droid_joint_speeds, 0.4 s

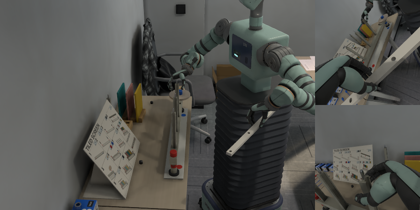R joints 35 36 -47 133 32 -89 149, 429 -19 282, 33 78 -53, 90 -42 -5, 37, tips 12 15 104, 19 64 105, 4 65 104. L joints -7 68 40 100 150 -128 -6, 301 498 333, 0 0 -100, -54 84 0, 17, tips 12 -27 106, 18 -56 105, 4 -57 107. Torso joints 344. Base. Camera 1081 1546 1146, -28 -82 -49, -94 35 -4

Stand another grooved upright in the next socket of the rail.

[-0.01, 0.09, 0.04, 0.09, 0.06, -0.01, 0.02, 0.53, 0.000, 0.000, 0.000, 0.000, 0.000, 0.000, 0.000, 0.003, 0.001, 0.00, 0.00, 0.00, 0.01, 0.00, 0.00, 0.00, 0.97, 0.000, 0.000, 0.000, 0.000, 0.000, 0.000, 0.000, 0.000, 0.000, 0.001, 0.000, 0.000, 0.000]
